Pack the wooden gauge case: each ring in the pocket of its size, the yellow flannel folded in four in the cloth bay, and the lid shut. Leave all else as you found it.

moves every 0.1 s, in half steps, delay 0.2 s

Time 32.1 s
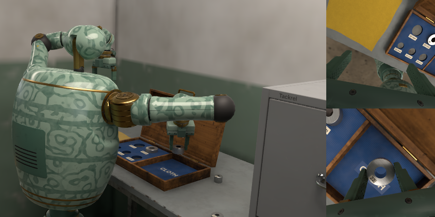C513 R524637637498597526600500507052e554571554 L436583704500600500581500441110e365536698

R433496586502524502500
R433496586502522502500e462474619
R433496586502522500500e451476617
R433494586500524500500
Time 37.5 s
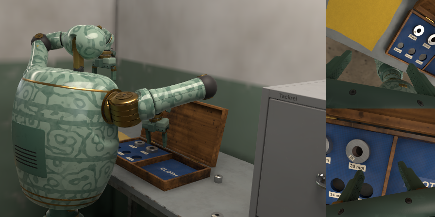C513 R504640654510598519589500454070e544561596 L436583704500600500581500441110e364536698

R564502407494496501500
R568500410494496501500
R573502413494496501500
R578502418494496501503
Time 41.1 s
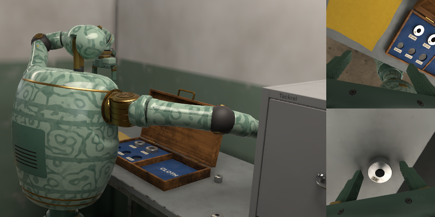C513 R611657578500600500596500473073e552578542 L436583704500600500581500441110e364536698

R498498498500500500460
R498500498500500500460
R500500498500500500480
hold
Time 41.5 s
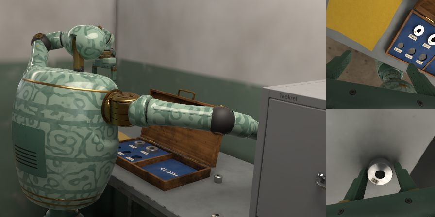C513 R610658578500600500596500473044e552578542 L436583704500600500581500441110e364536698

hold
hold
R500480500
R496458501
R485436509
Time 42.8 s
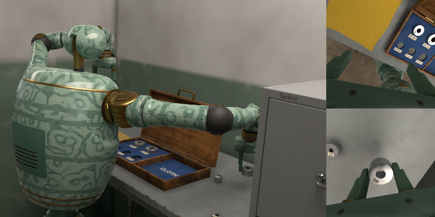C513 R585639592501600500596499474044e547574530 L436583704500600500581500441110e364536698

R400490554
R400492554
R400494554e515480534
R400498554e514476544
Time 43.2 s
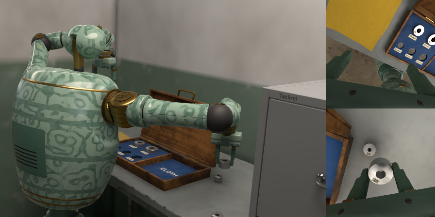C513 R567638602501600500596499473044e548573531 L436583704500600500581500441110e364536698

R402498553e514476552
R400498552e514476561
R400498552e513472571
R400498552
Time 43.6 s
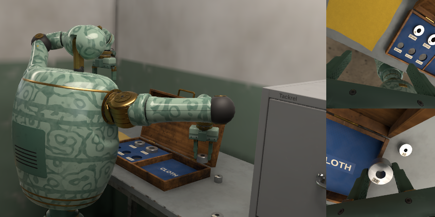C513 R546638613501600500596499473044e551569540 L436583704500600500581500441110e364536698

R402498551500500502500
R402498551
R400498552
R400498552
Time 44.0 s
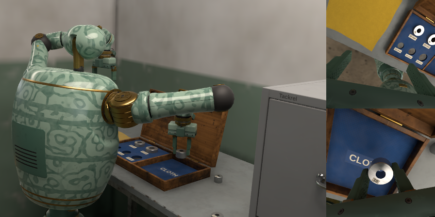C513 R526638625501600500596499473044e553563557 L436583704500600500581500441110e364536698

R400496552
R402498551
R402498551501500504500
R404502551
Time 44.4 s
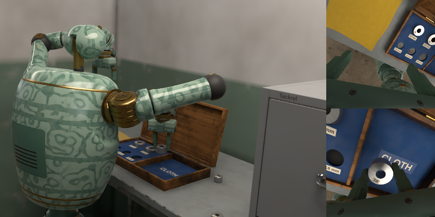C513 R505638636502600500596498473044e550558580 L436583704500600500581500441110e364536698

R407506548500500502500
R426520538
R448534526
R472540513
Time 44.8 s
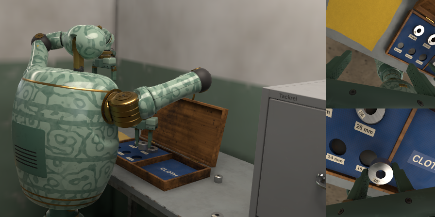C513 R484640647501600500596499473044e537556606 L436583704500600500581500441110e365536698

R487538505
R496524501
hold
R498498498
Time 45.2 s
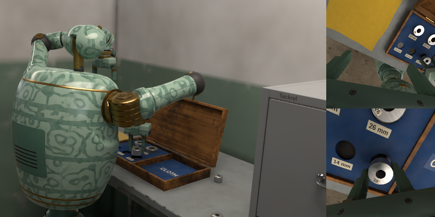C513 R481647649500600500596500473044e535561611 L436583704500600500581500441110e364536698

hold
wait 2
R500500500
R500504500
R500508500
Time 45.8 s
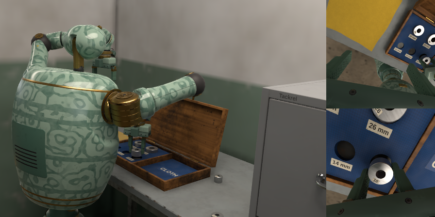C513 R481648649500600500596500473044e535562611 L436583704500600500581500441110e364536698

R500508500
R500508500
R500508500
R500510500
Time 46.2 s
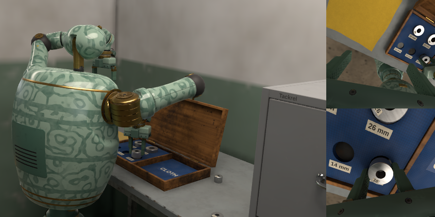C513 R481650649500600500596500473044e535563611 L436583704500600500581500441110e364536698

R500510498
R500508498
R500508500
R500508500
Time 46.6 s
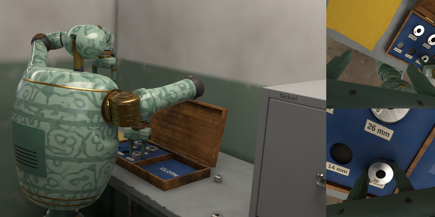C513 R481652649500600500596500473044e535565612 L436583704500600500581500441110e364536698

R500510498
R500498500500500500500
hold
hold
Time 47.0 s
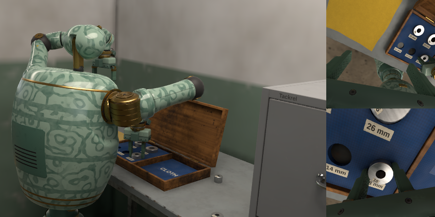C513 R481653649501600500596499473044e534565612 L436583704500600500581500441110e364536698

hold
hold
R500498498
R500498498500500500513
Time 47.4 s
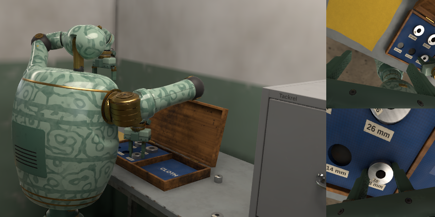C513 R481653650501600500596499473044e534565612 L436583704500600500581500441110e364536698

R500500498
R500500498500500502500
hold
hold
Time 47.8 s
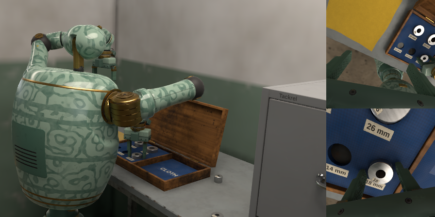C513 R481653649501600500596499473057e535565612 L436583704500600500581500441110e364536698

R500488498
R500468498
R507452493
R519442480500500500503
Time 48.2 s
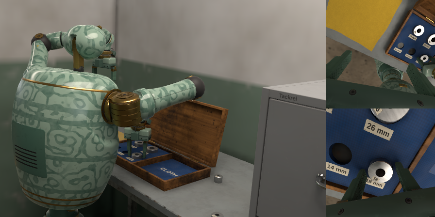C513 R481650649500600500596500473057e535563611 L436583704500600500581500441110e364536698

R540452462
R561476444
R573492433
R576498429
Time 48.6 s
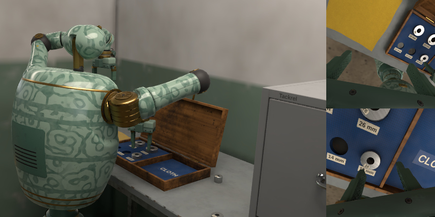C513 R487641644500600501596500473060e539557604 L436583704500600500581500441110e364536698

R578500426
R578502426500500498503
R580502428
R580502428
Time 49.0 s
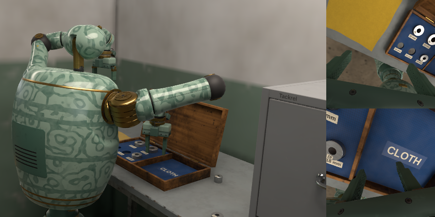C513 R504641629500600501596501473060e549558582 L436583704500600500581500441110e364536698

R577502424
R575502423e492554361
R570502418e479558366
R567502412498500498503
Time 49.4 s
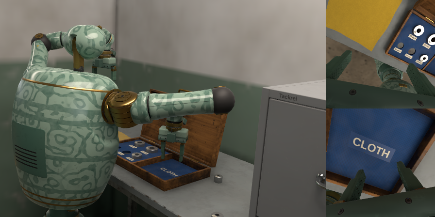C513 R521641613500600501596501474063e553564554 L436583704500600500581500441110e364536698

R561502411
R555502406
R549502403
R542504398e417562404
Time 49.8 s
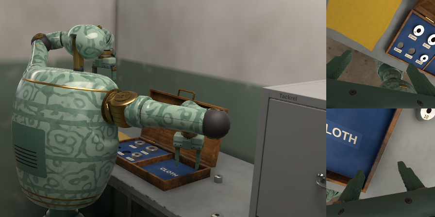C513 R535641592499600501597501474066e542579519 L436583704500600500581500441110e364536698

R535504396498502498500
R529504397
R527502393e405538437
R527502393e409536452
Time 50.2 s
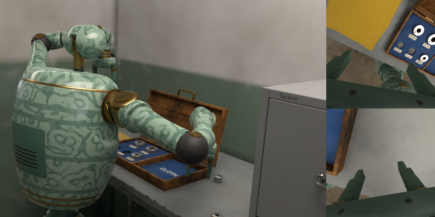C513 R542642573499600501596501473066e527589504 L436583704500600500581500441110e364536698

R527502393e413534461
R526504391e421526472
R525504396e433520480
R524502400e444516486
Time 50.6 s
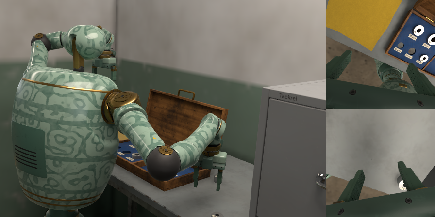C513 R548642551499600501596501473066e508597493 L436583704500600500581500441110e364536698

R520502415e460516493
R515502438
R509500462
hold
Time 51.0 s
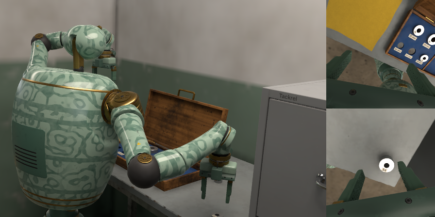C513 R553642530499600501596501473066e494602490 L436583704500600500581500441110e364536698

hold
hold
R502520502
R505542503500500498500
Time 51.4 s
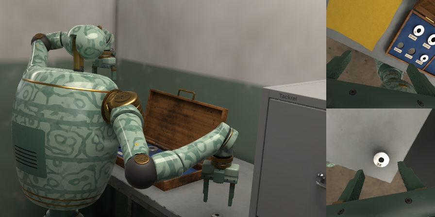C513 R553642528499600500596501473066e493602489 L436583704500600500581500441110e364536698

R505552503
R503550504e496522509
R502542502e496504501
R502534500e500494498
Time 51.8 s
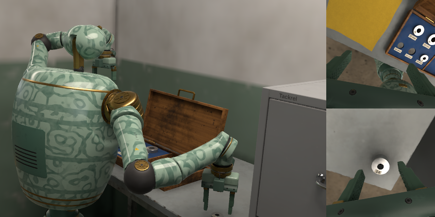C513 R554651529500600500596500473066e493606491 L436583704500600500581500441110e364536698

R500520500
hold
hold
R500498498498500498460
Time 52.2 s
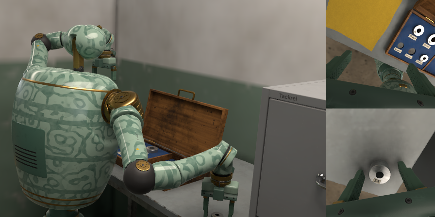C513 R554657529500600500596500473066e492607491 L436583704500600500581500441110e364536698

hold
R500500500500500500500
hold
hold
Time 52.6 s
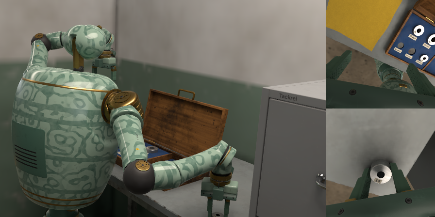C513 R554657529500600499596499473039e492607491 L436583704500600500581500441110e364536698

hold
R500478498e506472491
R498456500e513448485
R495436517e515440483
R493430536e527446491
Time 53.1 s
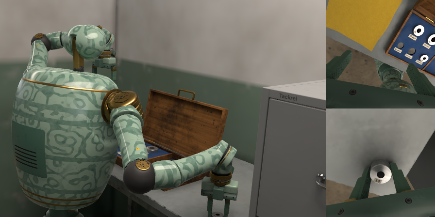C513 R554656529500600499596500473039e492605490 L436583704500600500581500441110e364536698

R488446563e543458502
R483468593e561466513
R481480605e575470522
R480484608e581472531
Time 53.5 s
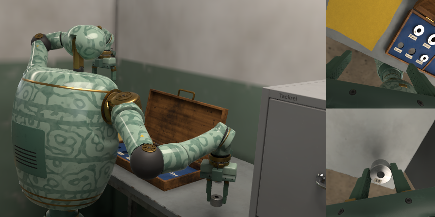C513 R553643537500600499596499473039e498593488 L436583704500600500581500441110e364536698

R476486608e587472540
R474486609e589472550
R469488606502500502500e589474561
R463490605e587472571
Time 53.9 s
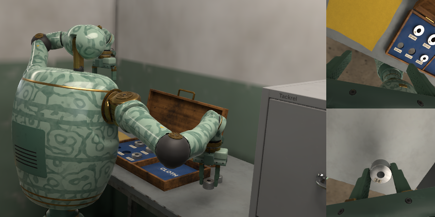C513 R547640563501600499596499473039e521585498 L436583704500600500581500441110e364536698

R459490604e585470582
R452490603e581472593
R448494599e572474602
R443494596e566472610
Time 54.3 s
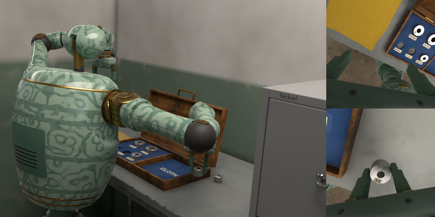C513 R541638582500600499596499473039e535580510 L436583704500600500581500441110e364536698

R438496593
R434496590
R431496588
R429496587502500502500
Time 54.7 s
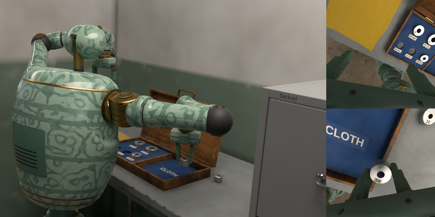C513 R527638606501600499596499473039e552573541 L436583704500600500581500441110e364536698

R429496585
R426496583
R424498582
R422498582
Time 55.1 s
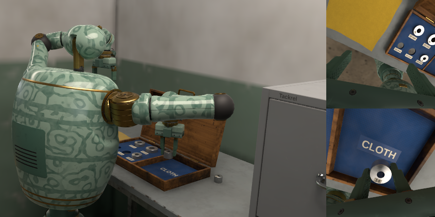C513 R511638624500600499596499473039e553569570 L436583704500600500581500441110e364536698

R422496580
R422496580
R422496580
R421496578500500502500
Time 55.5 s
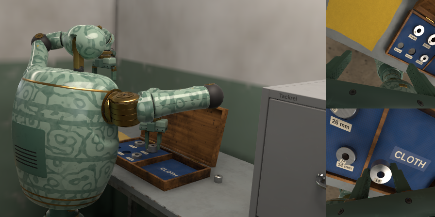C513 R494638641500600499596499473039e545567596 L436583704500600500581500441110e364536698

R421498578
R425502575
R441518562
R460532544
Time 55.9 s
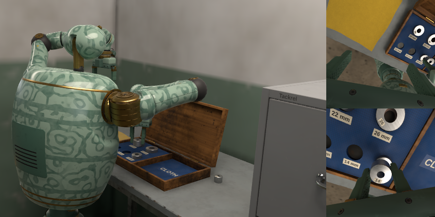C513 R477638657500600498596500473039e531566616 L436583704500600500581500441110e364536698

R480540524
R494538511
R503522504
R502506502
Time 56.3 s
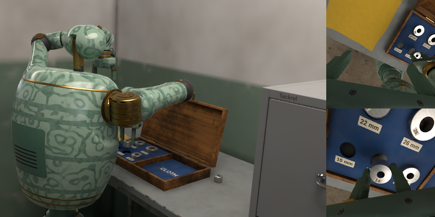C513 R469645665499600499596500473039e525571622 L436583704500600500581500441110e364536698

hold
hold
hold
R500502498
R497506496
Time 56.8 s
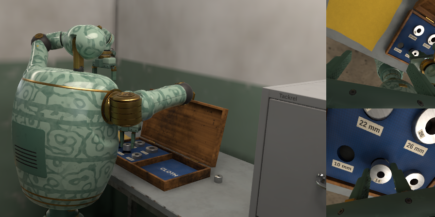C513 R469648665500600500596500473039e525573623 L436583704500600500581500441110e364536698

R497508496
R498508498
R498510498
R500510498
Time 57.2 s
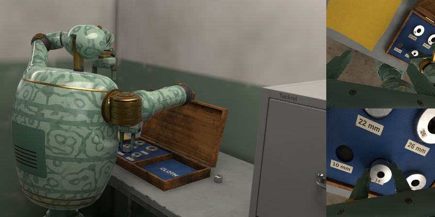C513 R468650665500600500596500473039e525574623 L436583704500600500581500441110e364536698

R500510498
R500508500
R500508500
R500510498
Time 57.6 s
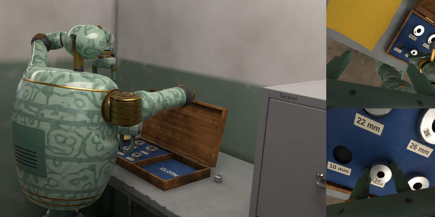C513 R468652665500600500596500473039e525576623 L436583704500600500581500441110e364536698

R500510498
R500512498
R500498498
hold
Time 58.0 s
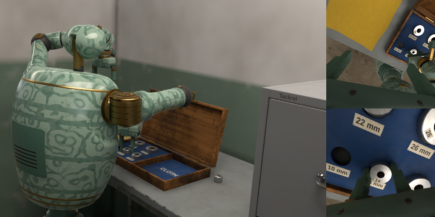C513 R468653665500600500596500473039e524577623 L436583704500600500581500441110e364536698

hold
hold
hold
hold
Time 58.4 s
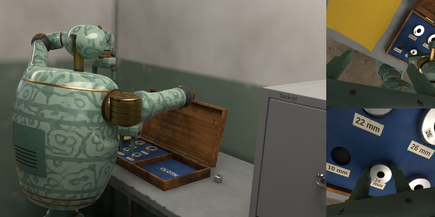C513 R468653665500600500596500473039e525577623 L436583704500600500581500441110e364536698

R500500500500500500513
hold
hold
hold
R500488498
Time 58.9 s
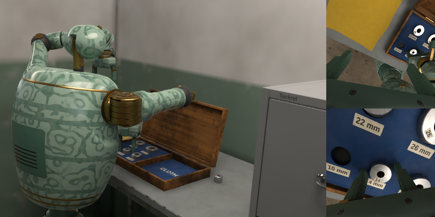C513 R468653665500600500596500473052e524577623 L436583704500600500581500441110e364536698

R500470498
R507452495502500500500
R522442486
R545450471504500499500
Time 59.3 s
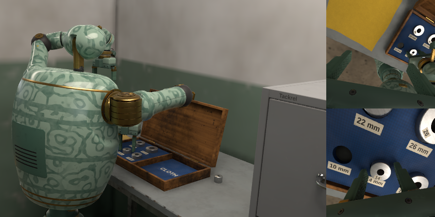C513 R469649665500600500596500473052e525572622 L436583704500600500581500441110e364536698

R571472456506500499500
R586492447506500497503
R591500444506500497500
R593500444506500497500
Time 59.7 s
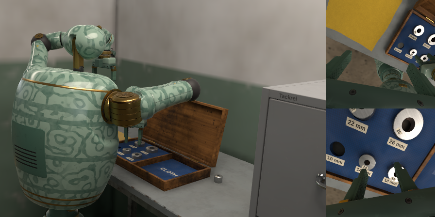C513 R480641658500600504596501473053e537567609 L436583704500600500581500441110e364536698

R593500444506500497500
R593502444506500497500
R593502442507500497500
R593500442507500497500
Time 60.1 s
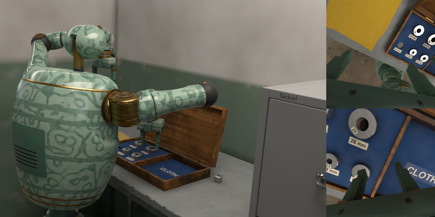C513 R498641648502600508596500473055e547568593 L436583704500600500581500441110e364536698

R593500444506500497500
R593502444506500497503
R593500444506500497500
R594500446507500497500
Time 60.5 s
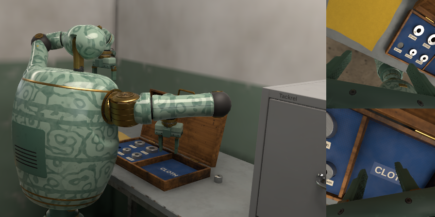C513 R518641635503599513596500473055e554571567 L436583704500600500581500441110e364536698

R594500446507502497500
R595500443506502497500
R593500444506500497500
R592500446506500497500
